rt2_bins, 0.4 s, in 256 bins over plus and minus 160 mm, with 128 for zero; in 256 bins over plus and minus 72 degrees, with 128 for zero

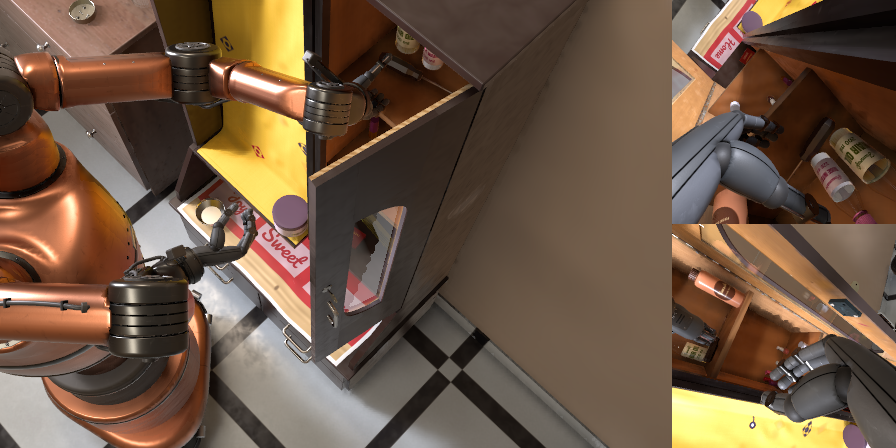R 407 50 1263, 28 96 8, 86 -21 -46, 13, tips 12 27 104, 18 52 105, 3 52 105, -11 53 103. L 649 266 1355, 63 77 -13, 12 7 99, 81, tips 13 11 103, 17 -89 104, 4 -90 105, -10 -90 102. Camera 537 -463 2425, 3 39 -92, 100 -1 3

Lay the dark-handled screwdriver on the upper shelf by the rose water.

0 128 128 128 128 128 128 215 128 128 128 128 128 128 128 128 128 128 128 128 108 98 135 140 118 106 0 128 128 128 128 128 128 128 128 128 128 128 128
